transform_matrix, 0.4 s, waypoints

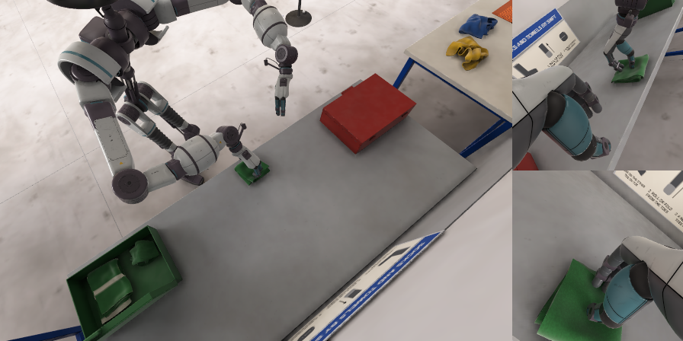R 700 -211 855, 0 0 -100, 90 -43 0, 30, tips 21 33 153, 29 84 155, 6 83 155. L 752 107 975, 5 -17 -98, -24 96 -17, 48, tips 21 -24 154, 30 -92 155, 6 -93 155. Base. Camera 966 -697 1988, -20 38 -90, 95 32 -7
right matrix: 0.434 0.901 0.003 0.700 0.901 -0.434 0.001 -0.211 0.002 0.002 -1.000 0.855; gripper: 0.030; thumb: 0.021 0.033 0.153; index: 0.029 0.084 0.155; middle: 0.006 0.083 0.155
left matrix: -0.970 -0.240 0.046 0.752 -0.244 0.955 -0.167 0.107 -0.004 -0.173 -0.985 0.975; gripper: 0.048; thumb: 0.021 -0.024 0.154; index: 0.030 -0.092 0.155; middle: 0.006 -0.093 0.155
base: 0.000 0.000 0.000

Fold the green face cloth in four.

right matrix: 0.451 0.893 -0.002 0.696 0.893 -0.451 0.003 -0.208 0.002 -0.003 -1.000 0.854; thumb: 0.021 0.032 0.154; index: 0.030 0.083 0.154; middle: 0.006 0.082 0.155
left gripper: 0.049; thumb: 0.021 -0.023 0.154; index: 0.030 -0.093 0.155
